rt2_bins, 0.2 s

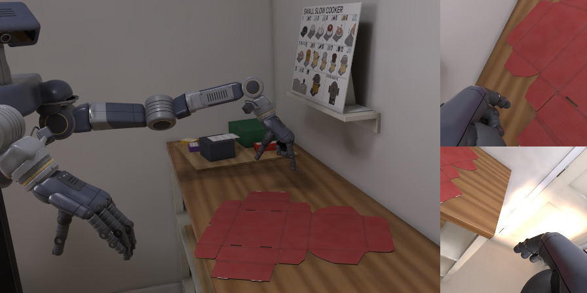R 379 -455 1073, 0 0 -100, 100 0 0, 96, tips 15 -12 123, 21 106 124, 4 106 125, -13 107 122, -28 104 102. L 724 211 983, -20 8 -98, -91 36 21, 72, tips 15 12 123, 15 -105 124, 6 -43 75, -10 -40 67, -21 -39 60. Base. Camera 631 -1111 1421, -5 96 -28, 100 4 -6

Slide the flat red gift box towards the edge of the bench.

0 128 128 128 128 128 128 32 128 128 128 125 128 128 128 95 115 128 99 123 130 110 132 128 128 128 128 128 128 64 128 128 128 128 128 128 128 128 128 128 128 128 128 128 128 128 128 128
